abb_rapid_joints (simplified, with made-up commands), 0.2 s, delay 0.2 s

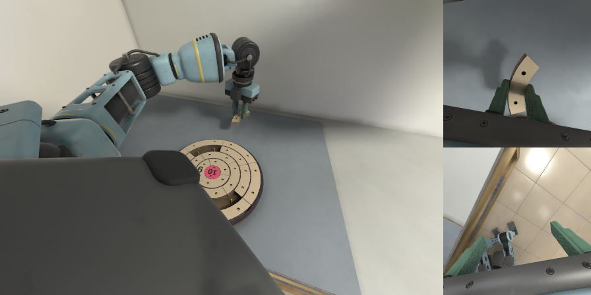R joints 153 74 -92 129 -68 104 -112, 376 -328 181, 0 0 -100, -17 -99 0, 110. L joints 125 60 -83 88 -90 96 41, 564 410 77, 1 -1 -100, 23 -97 1, 28. Torso joints 271. Base. Head 52 47. Camera 203 63 411, 42 54 -73, 79 -62 0
T_ROB_R: MoveAbsJ [152.9,73.7,-91.6,128.9,-68.0,104.0,-112.5], v10, fine, tool0;
T_ROB_R: g_MoveTo 110.0;
T_ROB_L: MoveAbsJ [125.0,60.3,-83.0,87.9,-90.4,95.9,40.9], v10, fine, tool0;
T_ROB_L: g_MoveTo 27.7;
Set_torso [271.3];
Set_base [0.0,0.0,0.0];
Set_head [52.0,46.9];

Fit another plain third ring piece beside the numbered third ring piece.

T_ROB_L: MoveAbsJ [124.0,69.1,-81.1,105.6,-88.4,96.8,37.3], v400, fine, tool0;
T_ROB_L: g_MoveTo 24.7;
Set_base [-0.1,-0.2,0.0];
